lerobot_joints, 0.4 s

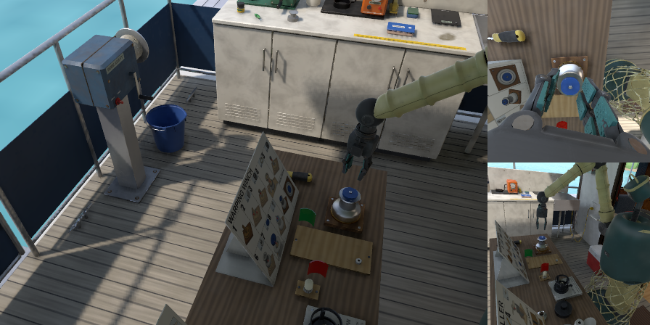R joints 166 10 -10 115 -9 -48 102, 615 -363 1026, 1 0 -100, -95 31 -1, 43. Torso joints 511. Camera 654 686 1960, 24 -70 -68, -95 -32 0
{"j1.pos": 165.6, "j2.pos": 10.0, "j3.pos": -10.0, "j4.pos": 115.5, "j5.pos": -9.0, "j6.pos": -48.4, "j7.pos": 101.8, "grip.pos": 39, "t1.pos": 510.5}

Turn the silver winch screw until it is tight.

{"j1.pos": 166.4, "j2.pos": 16.3, "j3.pos": -8.9, "j4.pos": 106.6, "j5.pos": -15.8, "j6.pos": -58.0, "j7.pos": 87.8, "grip.pos": 80, "t1.pos": 509.9}
